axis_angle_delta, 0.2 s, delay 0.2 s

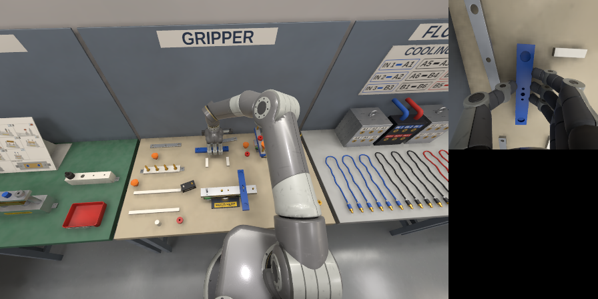R 630 328 882, 0 0 -100, -97 -23 0, 24, tips 0 -24 175, 30 23 177, 0 23 177, -30 23 178. Base. Camera 13 169 1726, 59 10 -80, 17 -99 0

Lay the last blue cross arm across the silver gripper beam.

position: -2.6 -0.2 7.2; rotation: 0.00 -0.01 -1.00 12.9; gripper: 0.9; thumb: 0.0 2.2 -0.9; index: 0.0 -1.3 -0.4; middle: 0.0 -1.3 -0.4; ring: 0.0 -1.3 -0.4
base: 0.0 0.0 0.0
